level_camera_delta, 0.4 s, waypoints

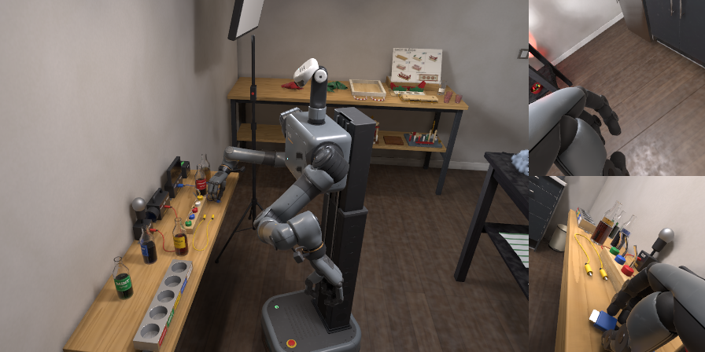R -232 1061 1675, -11 93 -36, -52 -36 -77, 17, tips 17 30 124, 25 64 125, 6 63 125, -13 40 67. L 161 834 787, -24 96 -10, -95 -22 23, 10, tips 17 -28 108, 26 -65 109, 6 -44 75, -13 -41 67. Base. Camera 1084, 0 49 87, 100 -1 0

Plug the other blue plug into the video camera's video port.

R499505499518500490499t500499500i500499500m500500500r500500500 L500500500500500500501t500500500i500500500m500500500r500500500 B500500500
